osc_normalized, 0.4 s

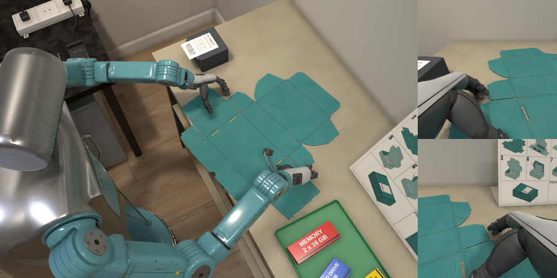R 660 -155 30, 18 55 -81, 88 -47 -12, 96, tips 15 -12 123, 21 106 124, 4 106 125. L 571 171 29, 18 -55 -81, -88 -46 12, 81, tips 15 1 124, 21 -94 126, 4 -95 125. Base. Camera 267 -524 1209, 16 44 -89, 90 -44 -6

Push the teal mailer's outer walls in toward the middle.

[-0.307, -0.058, -0.003, -0.060, 0.048, 0.223, -1.00, 0.000, 0.000, 0.000, 0.000, 0.000, 0.000, 0.000, 0.000, 0.000, -0.130, -0.051, -0.009, 0.062, 0.049, -0.346, -0.17, 0.000, -0.040, 0.003, 0.000, 0.025, 0.002, 0.001, 0.021, 0.000, 0.000, 0.000, 0.000]
